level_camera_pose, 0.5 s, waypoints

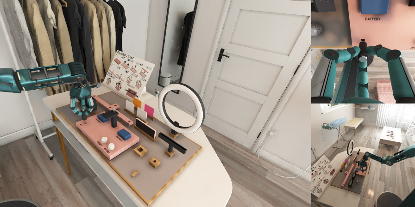R -307 479 669, 0 100 0, 31 0 -95, 15, tips 0 -16 151, 14 8 151, -14 8 151. Base. Camera 595, 6 51 86, 99 -11 0
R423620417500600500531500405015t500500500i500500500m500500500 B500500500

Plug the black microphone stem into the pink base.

R423621417501600500531500405000t501521488i475482481m526485481
